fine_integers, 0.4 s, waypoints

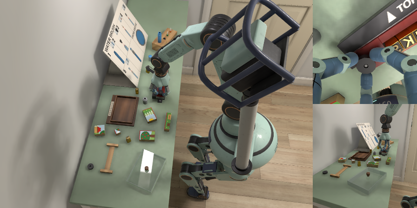R 345 -78 44, 0 0 -100, -84 -55 0, 26, tips 0 -19 146, 21 4 146, -18 14 146. Base. Camera 90 792 1243, 17 -54 -82, -95 -30 0
34472,-7812,4368,-27653,14903,-39,2598,0,-1919,14564,2087,405,14575,-1802,1351,14636,0,0,0

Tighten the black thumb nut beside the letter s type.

34591,-7513,6417,-27875,14501,-156,5411,0,-3270,14618,3354,2125,14601,-2886,1652,14651,6,-1,1
